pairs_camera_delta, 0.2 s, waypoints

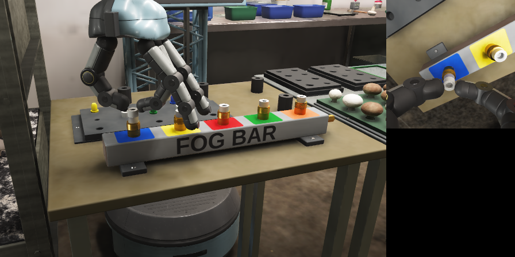R -94 -32 581, 0 93 37, 97 8 -21, 12, tips 0 -21 158, 30 108 170, 0 15 160, -30 101 173. Camera 293, 0 -92 -39

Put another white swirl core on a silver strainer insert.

position x=+0 y=+0 z=+0 grip=+7 thumb thumb_x=+0 thumb_y=-3 thumb_z=+0 index index_x=+0 index_y=+14 index_z=-11 middle middle_x=+0 middle_y=+5 middle_z=+0 ring ring_x=+0 ring_y=+15 ring_z=-9
